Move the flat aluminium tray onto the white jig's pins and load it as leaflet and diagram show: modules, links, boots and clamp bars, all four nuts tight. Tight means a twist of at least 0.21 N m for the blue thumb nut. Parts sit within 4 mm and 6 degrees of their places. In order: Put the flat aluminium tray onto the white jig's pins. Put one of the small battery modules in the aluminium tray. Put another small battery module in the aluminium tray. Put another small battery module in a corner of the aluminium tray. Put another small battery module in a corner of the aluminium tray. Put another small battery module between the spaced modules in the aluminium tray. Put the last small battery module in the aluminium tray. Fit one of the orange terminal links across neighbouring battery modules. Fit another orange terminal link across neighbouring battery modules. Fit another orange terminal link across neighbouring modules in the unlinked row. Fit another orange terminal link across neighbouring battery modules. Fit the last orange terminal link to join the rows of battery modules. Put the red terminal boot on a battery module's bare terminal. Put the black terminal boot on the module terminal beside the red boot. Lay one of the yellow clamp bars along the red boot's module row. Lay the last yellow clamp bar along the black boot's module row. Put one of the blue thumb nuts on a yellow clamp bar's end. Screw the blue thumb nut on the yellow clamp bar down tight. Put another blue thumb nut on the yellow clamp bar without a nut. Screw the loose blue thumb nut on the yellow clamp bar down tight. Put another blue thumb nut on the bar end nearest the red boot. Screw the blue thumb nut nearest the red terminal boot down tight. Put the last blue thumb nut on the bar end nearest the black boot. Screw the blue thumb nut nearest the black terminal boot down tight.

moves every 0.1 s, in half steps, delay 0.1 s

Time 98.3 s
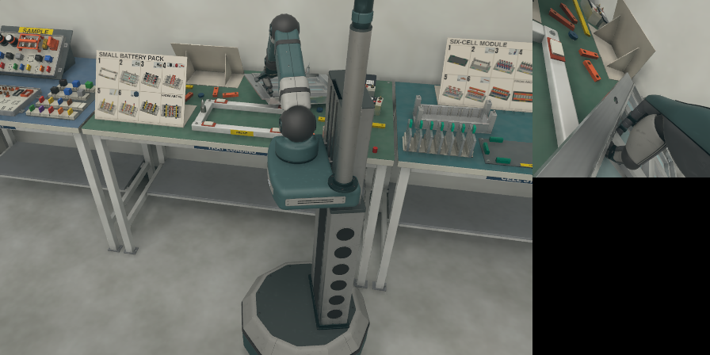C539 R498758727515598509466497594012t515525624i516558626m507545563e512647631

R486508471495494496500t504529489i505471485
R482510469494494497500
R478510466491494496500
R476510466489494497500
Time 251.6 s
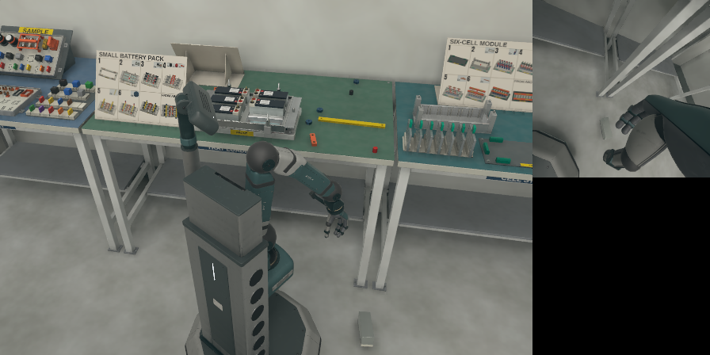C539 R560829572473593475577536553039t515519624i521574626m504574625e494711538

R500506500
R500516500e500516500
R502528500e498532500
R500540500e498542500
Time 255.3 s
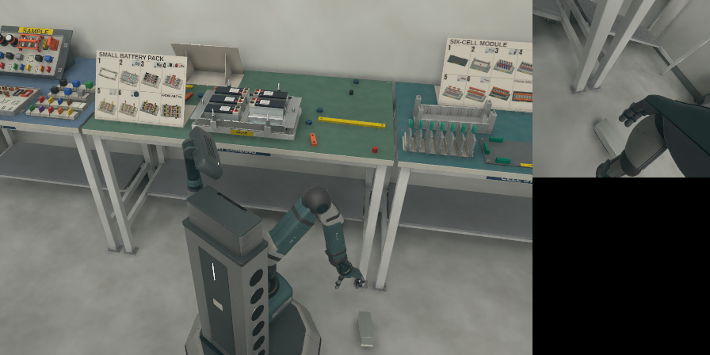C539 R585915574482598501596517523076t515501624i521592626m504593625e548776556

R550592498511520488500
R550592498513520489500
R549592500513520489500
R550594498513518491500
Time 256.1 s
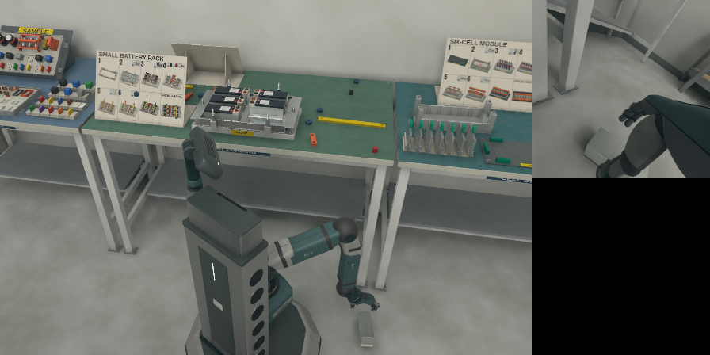C539 R605952575497598521600503499076t515501624i521592626m504593625e570812558

R515526498505506497500
hold
R500500498500500498500
hold
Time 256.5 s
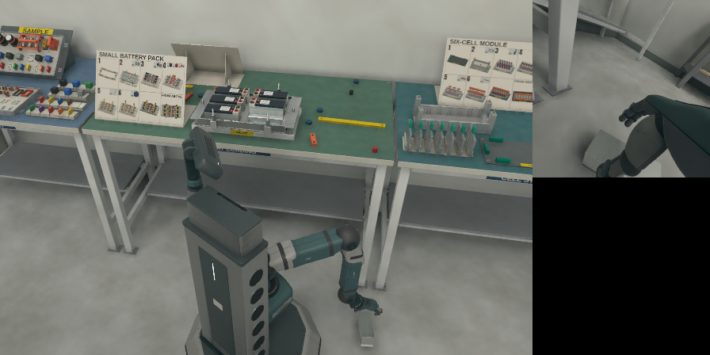C539 R609958575501597524600500494076t515501624i521592626m504593625e572820558

R500504500
R502524500
R504552499
R504566499
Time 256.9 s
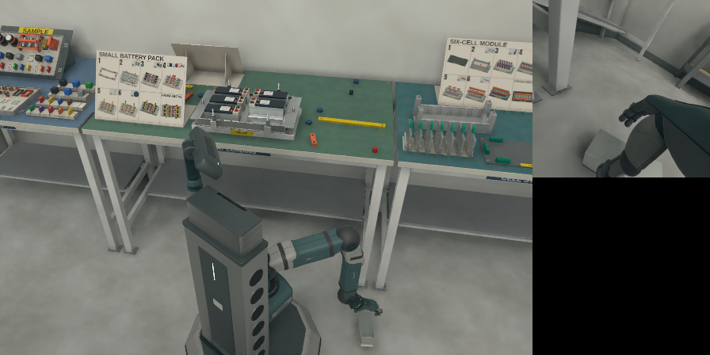C539 R609960575501597524600500495076t515501624i521592626m504593625e572822558

R504568499
R502560499
R500548498
R500528500
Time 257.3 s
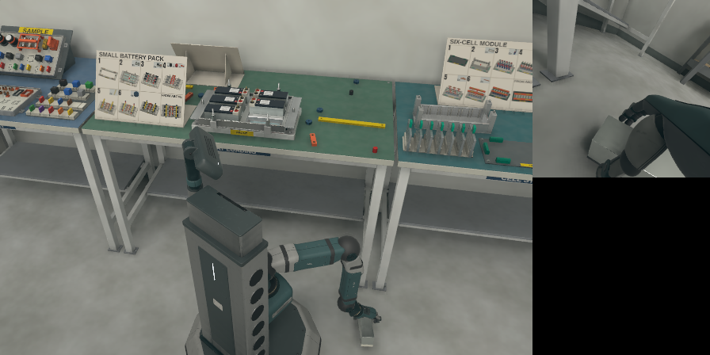C539 R610976575501597524600500495076t515501624i521592626m504593625e573839558

hold
hold
Rt500504500i500497500m500496500
Rt500512500i500489500m500488500
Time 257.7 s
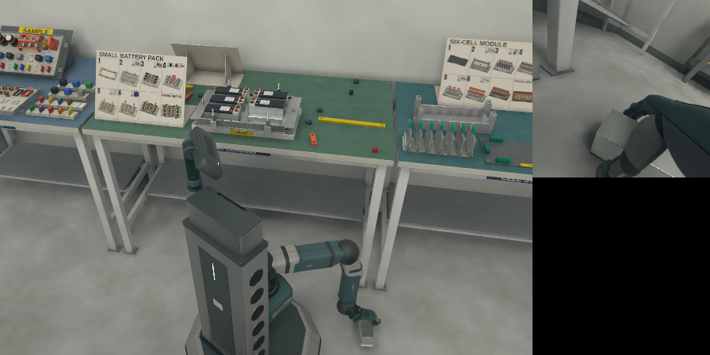C539 R610978575501597524600500495075t515502624i521592626m504592625e573840558

Rt500512500i500489500m500488500
Rt500512500i500489500m500488500
Rt500501500i500499500m500499500
Rt500509499i500494499m500497499
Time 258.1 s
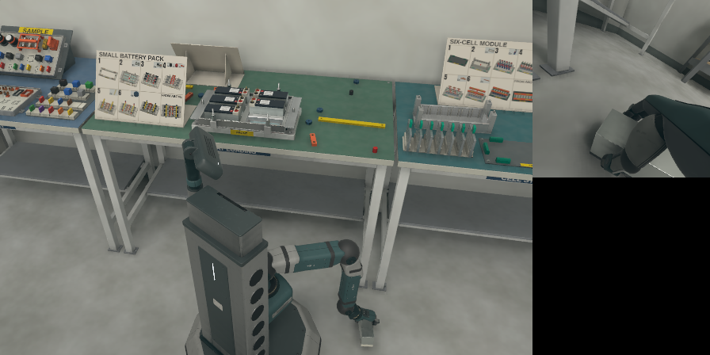C539 R610978575501597524600500495053t515512624i521581626m504580626e573840558

Rt501521496i500488498m500494498
Rt502531493i500481496m500489497
Rm500490498
Rt502531493i499479496m500487498
hold
Rt502529493i499481497m500488498
Rt502528494i500483497m501490498
Rt502525495i500485498
Rt502524496i500486498m501491498
R500500498t502522496i500487498m500492498
R501500496
Rt501521496i499488498
hold
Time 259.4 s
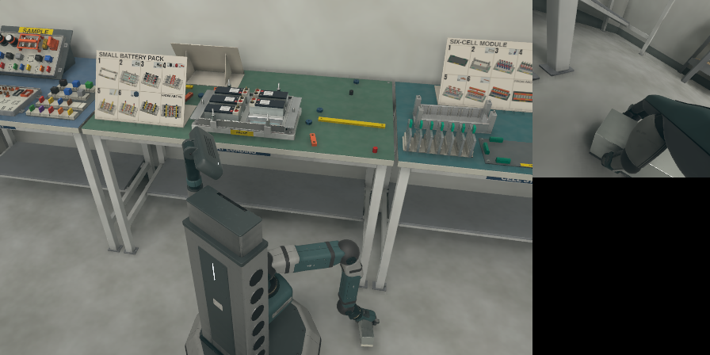C539 R610978575501597524600500495048t516515624i521578625m504578625e573840558

R500500498500500500500
hold
Rt501523496i500487498
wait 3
R500496498
R500492498
R500484498
R499476496
R500468492498500500500
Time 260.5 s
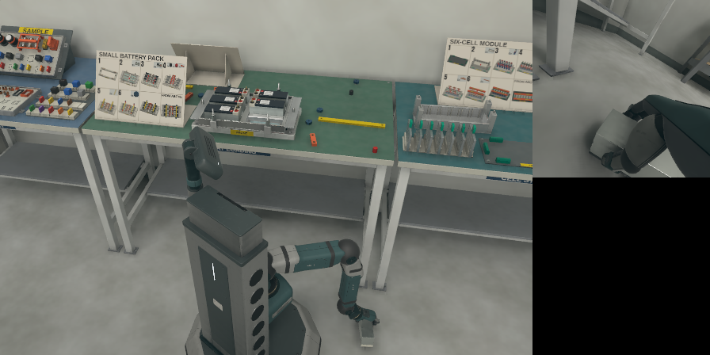C539 R610976574501597524600500494048t515515624i521578625m504578625e574838558

R502460486
R499450479496500501500
R499450473496500501500
R498452467494500500500
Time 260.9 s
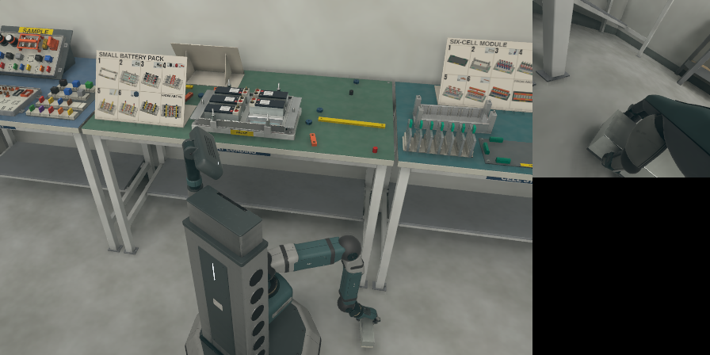C539 R610968570501598522600500494048t515515624i521578625m504578625e574828555

R499454463494500500500
R500456461494500500500
R498458460491500502500
R498460460493500502500
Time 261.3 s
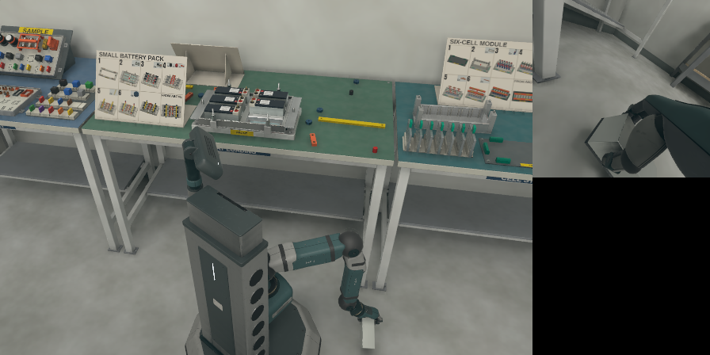C539 R609960563502598518600499494048t515515624i521578625m504578625e574821551

R499462463494500500500
R500464469494500500500
R499464473496500501500
R499462479496500501500
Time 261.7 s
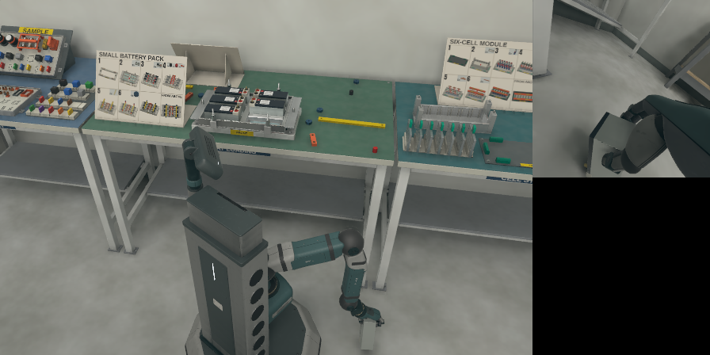C539 R609953556501599513600500494048t515515624i521578625m504578625e572813546

R500460485
R500458492
R500456498
R502454500
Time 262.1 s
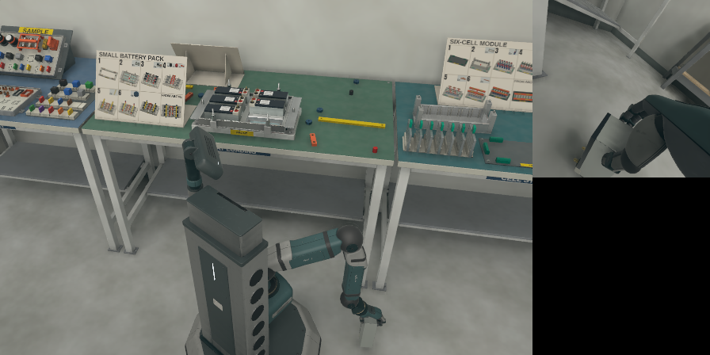C539 R608944553501599511600500494048t515515624i522578625m504578625e569804544

R502456500
R500460500
R500462500
R500466500t502522496i499487498
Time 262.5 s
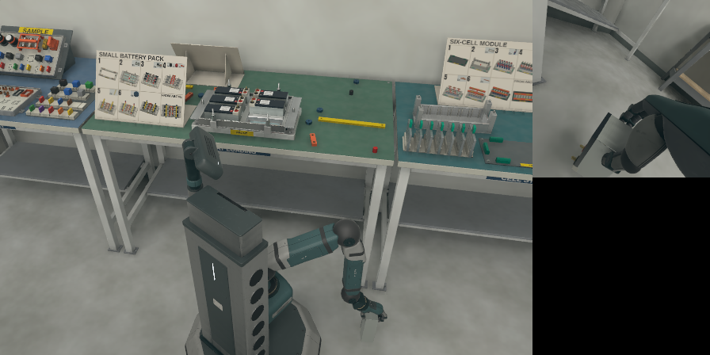C539 R609937553501599511600500494048t515515624i522578626m504578625e567798543

R500474500
R500482500
R500486500
hold
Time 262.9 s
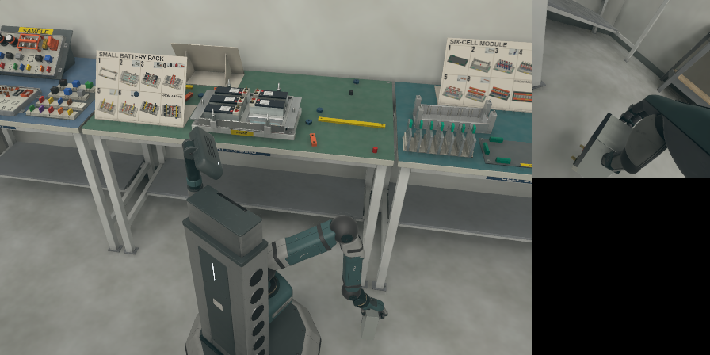C539 R609932552501599511600500494048t515515624i521578626m504578625e564793543

hold
hold
R500492500
R500488500
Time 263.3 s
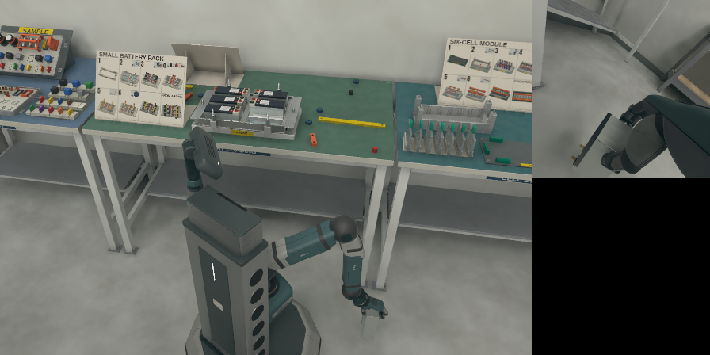C539 R609932553500599511600500494048t515515624i521578626m504578625e564793543

R500482500e498482500
R500474500e500476500
R500468500e498470500
R500464500e498466500
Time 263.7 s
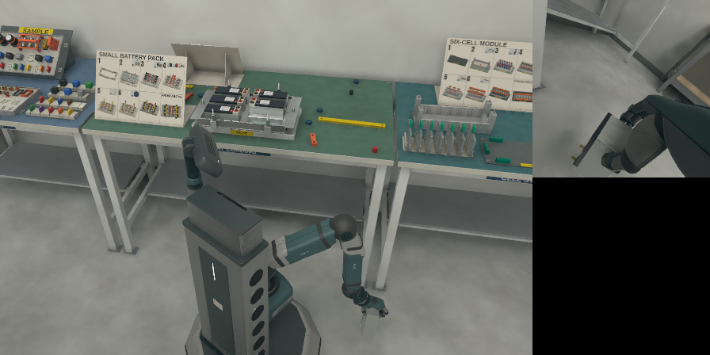C539 R609929553501599511600500494048t515515624i521578625m504578625e564790543

R500456500e498458500
R500450500e498452500
R500446500e496448501
R500442500e492444500
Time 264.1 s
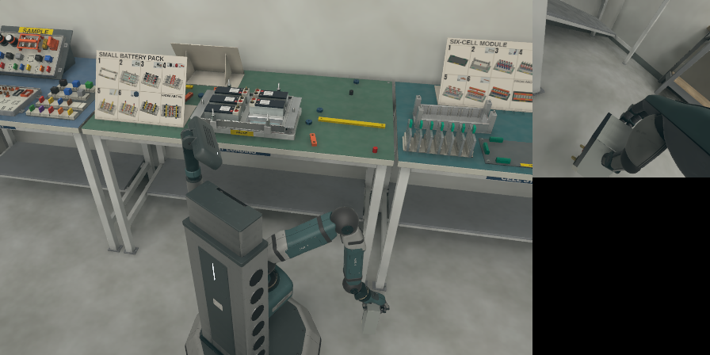C539 R609921553501599511600500494048t515515624i521578625m504578625e564782543

R500444500e492446500
R500448500e494450500
R500452500e496454501
R500456500e498458500
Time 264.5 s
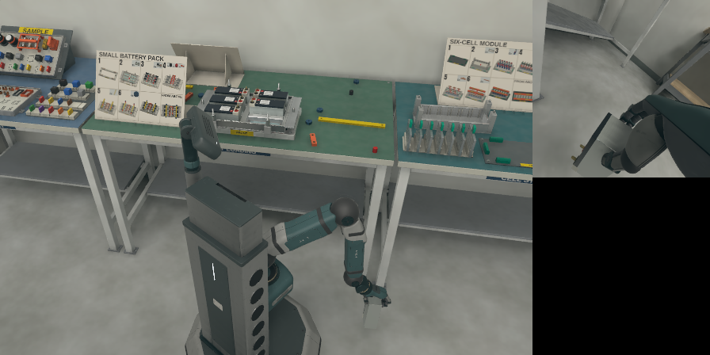C539 R609910553500599511600500494048t515515624i521578625m504578625e563772543

R500456500e498458500
R500456500e498458500
R500454500e496454499
R500454500e496456499
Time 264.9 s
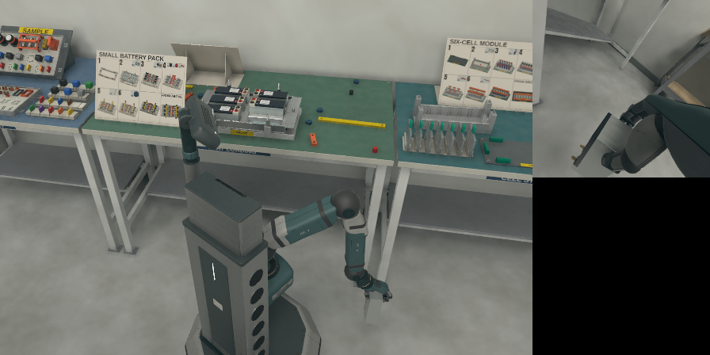C539 R609901553500599511600500494048t515515624i521578625m504578625e563761543

R500454500e498456500
R500452500e498454500
R500454500e498454500
R500454500e498456500
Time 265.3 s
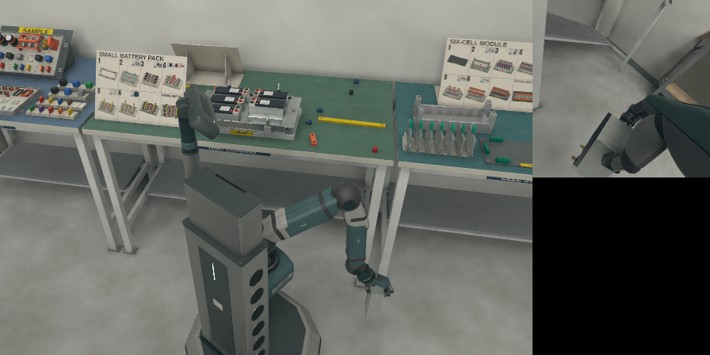C539 R609891553501599511600500494048t515515624i521578625m504578625e563752543

R500452500e496454501
R500452500e496454501
R498454500e496456499
R500458500e498458500
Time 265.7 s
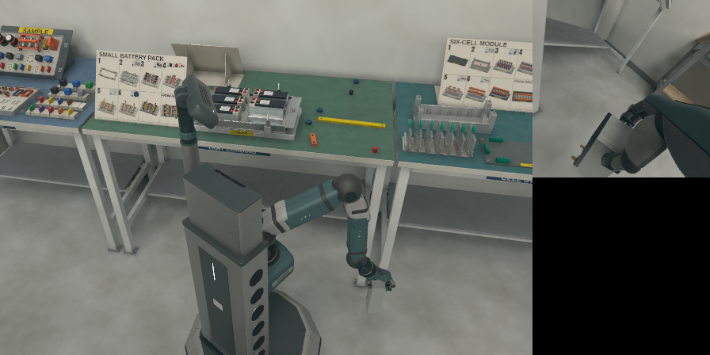C539 R609884553501599511600500494048t515515624i521578625m504578625e563745543

R500458500e498458500
R500456500e498458500
R500454500e498456500
R500452500e496452501
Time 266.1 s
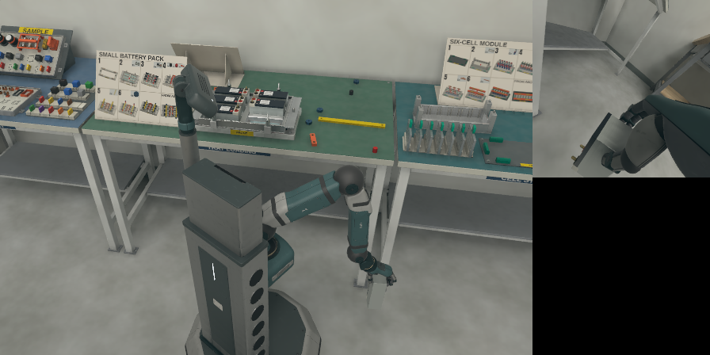C539 R609874553501599511600500494048t515515624i521578625m504578625e563735543

R500452500e496454501
R498454500e498456500
R500454500e498454500
R500452500e496454501
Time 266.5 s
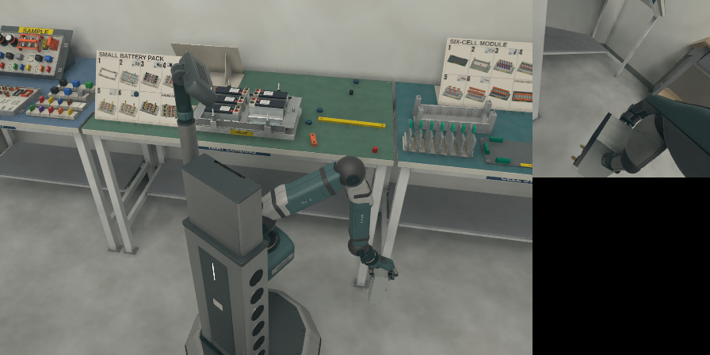C539 R609866553501599511600500494048t515515624i521578625m504578625e563728543

R500454500e496454501
R498458500e498458500
R500456500e498458500
R500454500e498456500
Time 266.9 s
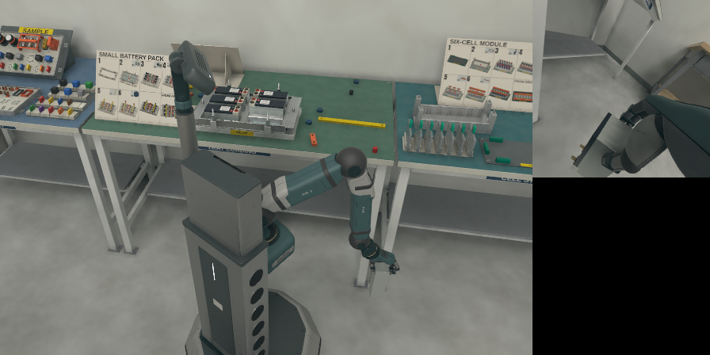C539 R609857552500599511600500494048t515515624i521578625m504578625e563717543

R500452500e498454501
R500452500e498454501
R500450500e496452501
R498452500e496454501
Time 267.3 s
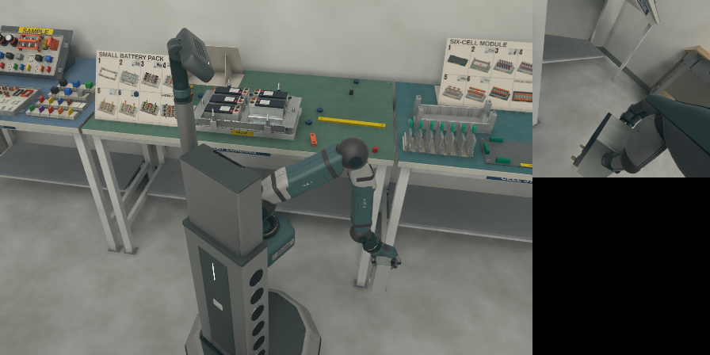C539 R609848553501599511600500494048t515515624i521578625m504578625e563708543

R498454500e498456500
R500454500e498454500
R500454500e498456500
R500458500e500458500
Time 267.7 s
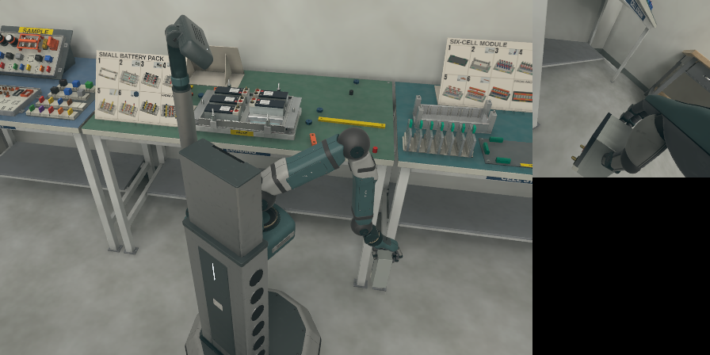C539 R609840552501599511600500494048t515515624i521578625m504578625e563701543

R500464500e504464501
R500470500e502472500
R498478501e500486500
R498484501
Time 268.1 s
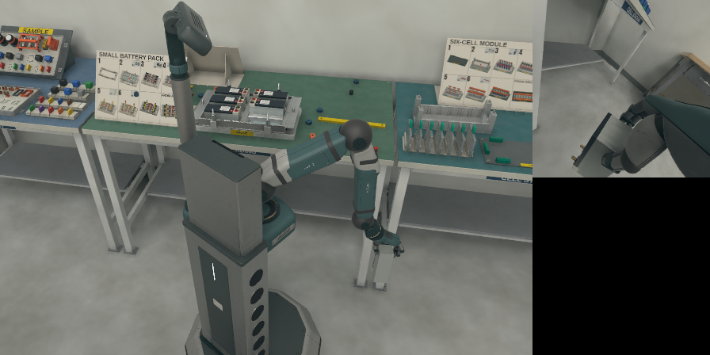C539 R609833553500599511600500494048t515515624i521578625m504578625e564694543

R500488500
hold
hold
hold
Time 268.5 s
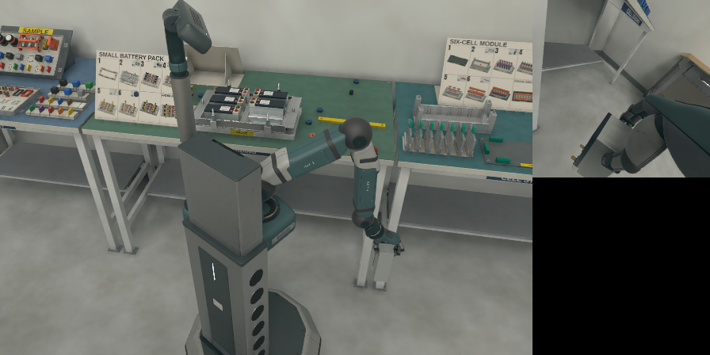C539 R609832553501599511600500494048t515515624i521578625m504578625e564693543

R498492500
R498484500e498486500
R500472500e498474500
R500462500e498462500
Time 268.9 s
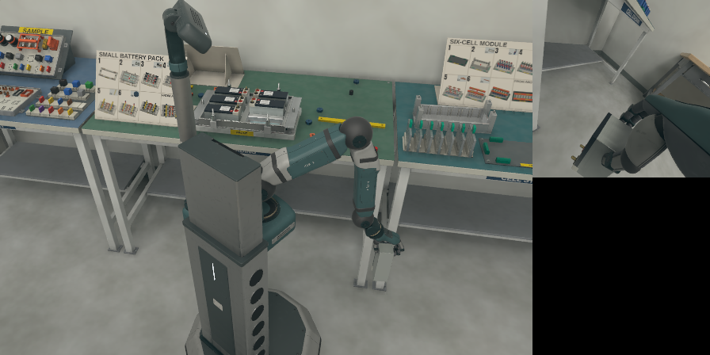C539 R609830553501599511600500494048t515515624i521578626m504578625e564691543

R500452500e496454499
R500440500e492444500
R498442500e492444500
R498450500e496450499
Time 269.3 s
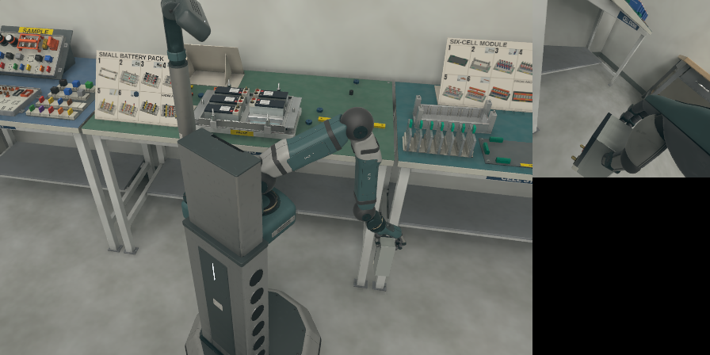C539 R609820553501599511600500494048t515515624i521578625m504578625e563681543

R500450500e496452499
R500452500e496454499
R500454500e496456499
R500456500e498458500
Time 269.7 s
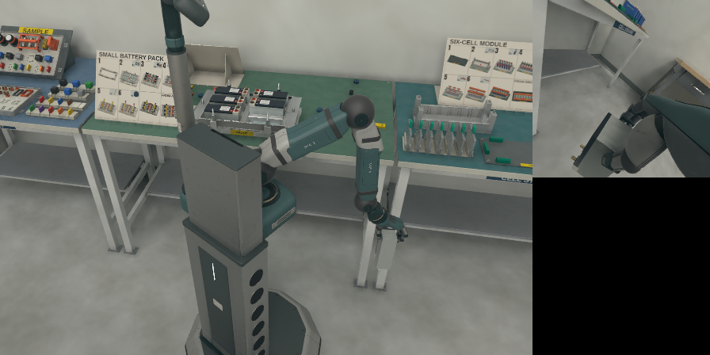C539 R609812553501599511600500494048t515515624i521578625m504578625e563674543

R500452500e496454499
R498456500e498456500
R500454500e498456500
R500452500e498454500
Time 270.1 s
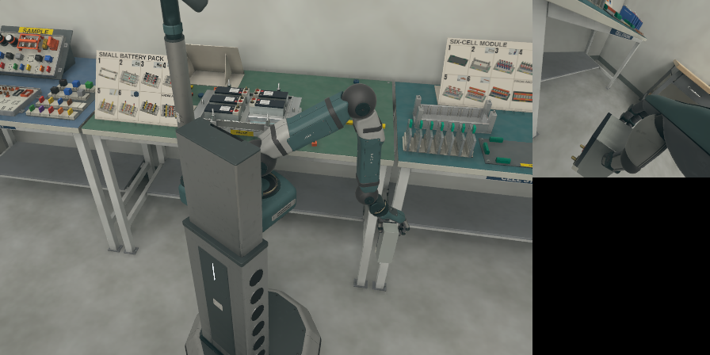C539 R609804553501599511600500494048t515515624i521578625m504578625e563665543

R500450500e498452500
R498454500e500456500
R500462500e504462501
R500474500e504480501
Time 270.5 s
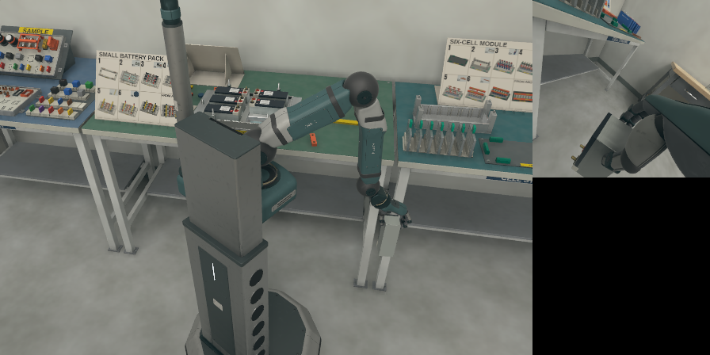C539 R609795553501599511600500494048t515515624i521578625m504578625e564656543

hold
hold
hold
hold
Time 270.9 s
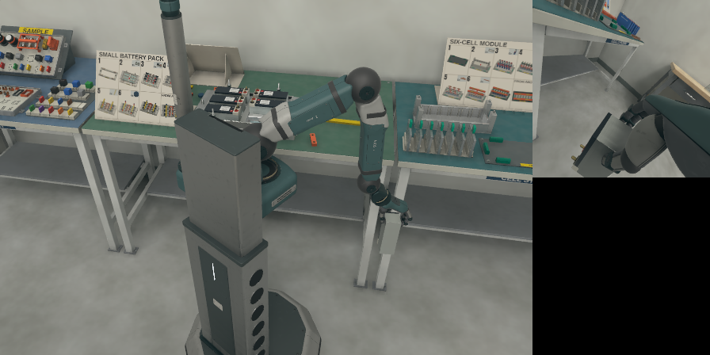C539 R609792553501599511600500494048t515515624i521578625m504578625e564654543

hold
R498484501
R498476501
R498464501
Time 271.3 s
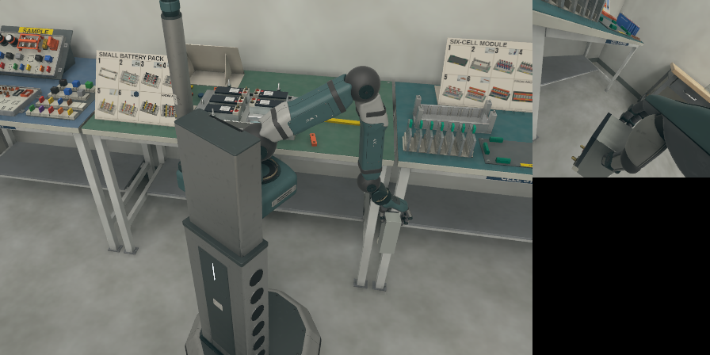C539 R609790553501599511600500494048t515515624i521578625m504578625e563652543

R499454504500498500500
R499436504
R497420505
R497410505500498500500
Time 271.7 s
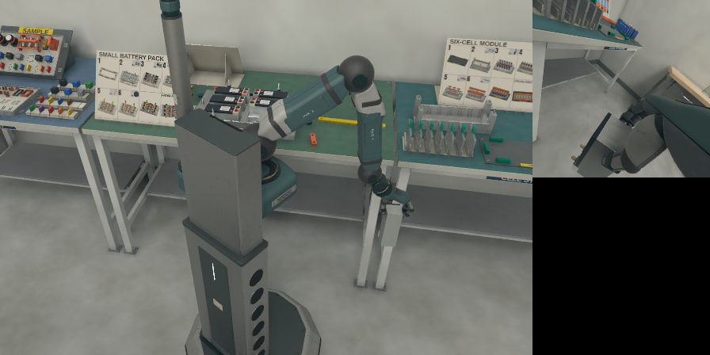C539 R608778554501599511600500495048t515515624i521578625m504578625e556641543

R496410507
R498410508
R498412508
R496412509500498500500
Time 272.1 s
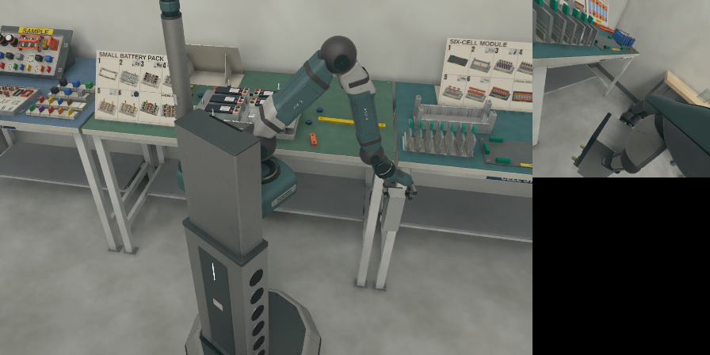C539 R608760555501599512600500496048t515515624i521578625m504578625e542628542

R495412513500496500500
R490416524500494500500
R484426539502492500500
R480440555502488500500
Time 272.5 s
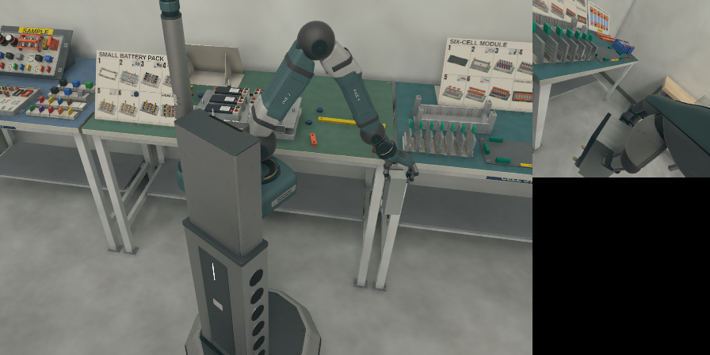C539 R606743560500599512600500500048t515515624i521578626m504578625e527619542

R476456568502484500500
R472472575502484500500
R471480581504482501500
R468486583504482501500t500522496i499487498m501492499
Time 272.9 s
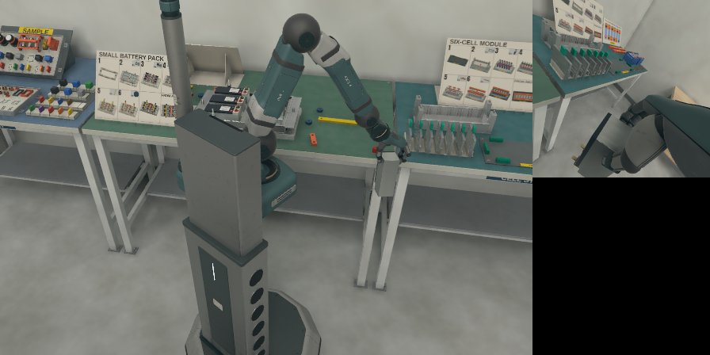C539 R601738573499599513599500511048t515515624i521578626m504578625e521617544

R468486583504482501500
R468486583504482501500
R468484583504482501500
R468486583504482501500
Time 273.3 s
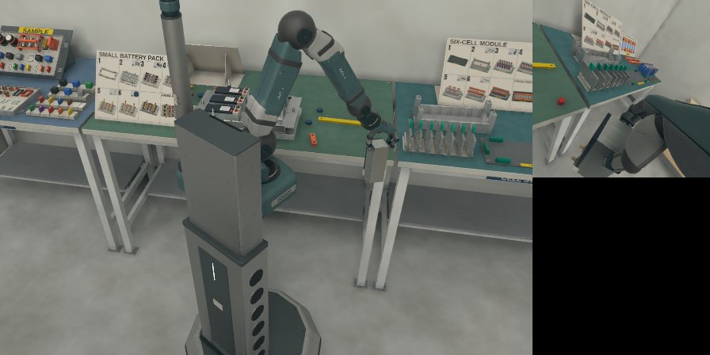C539 R594736592496599514597500526048t514515624i521578626m504579626e518616549

R468486583504482501500t503521496m501491498
R468486583504482501500
R468484583504484501500
R468484583504484501500
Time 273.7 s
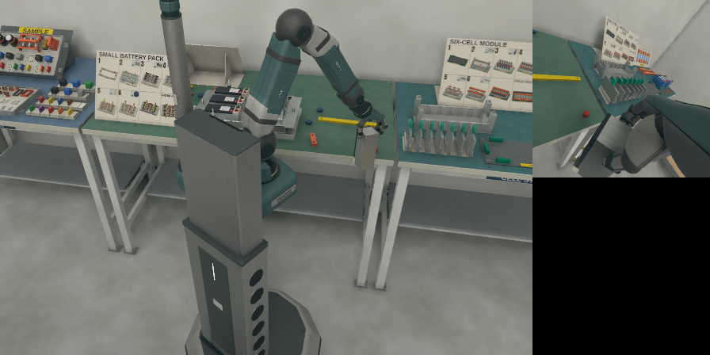C539 R588734607494599515593500536048t515515624i521578625m505579626e517617553

R466486582502484500500
R466488582502484500500
R468488583504484501500
R469490581504486501500
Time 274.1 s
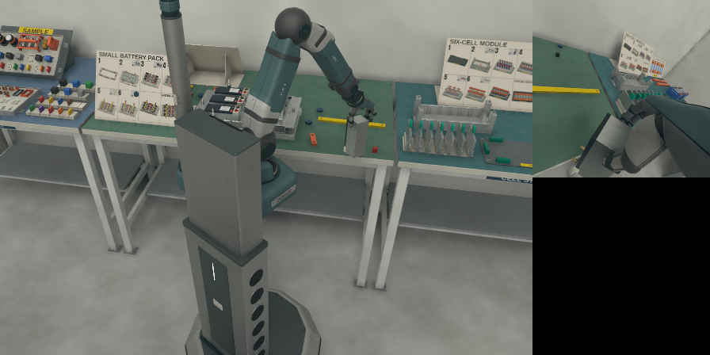C539 R582732624492599515588500548048t515515624i521578625m505579626e516618558

R467492580503486503500
R467494580503486503500
R467498580504486501500
R467500580504488501500
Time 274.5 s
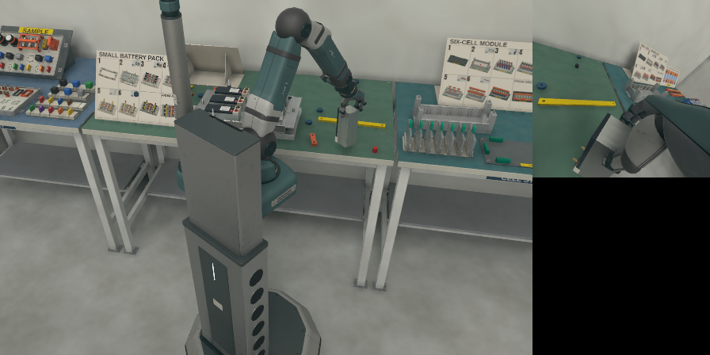C539 R575732642489598515582500557048t515515624i521578625m505579626e517620565

R467500580503488503500
R467500580501488502500
R468500576502488500500
R471498571504490501500
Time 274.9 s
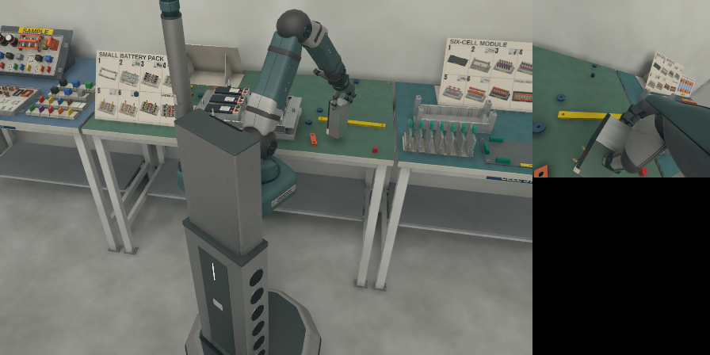C539 R569734659486598515577501564048t515515624i521578625m505579626e518624574

R474498561504492501500
R479498550502494500500
R482496539502496500500
R488494522502498500500t503521497m500492498
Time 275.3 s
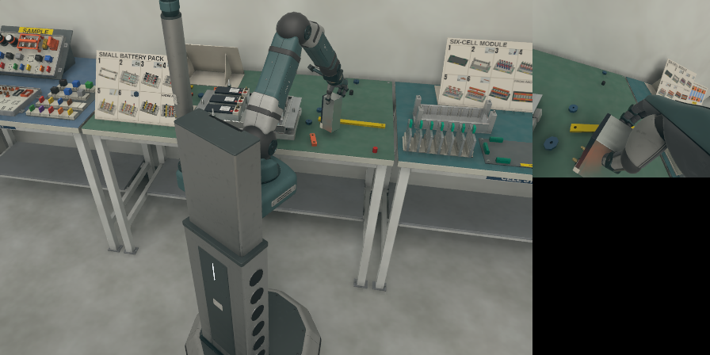C539 R563735673485598516573500569048t515515624i521578625m505579626e518629582

hold
hold
hold
Ri500488498m500492498
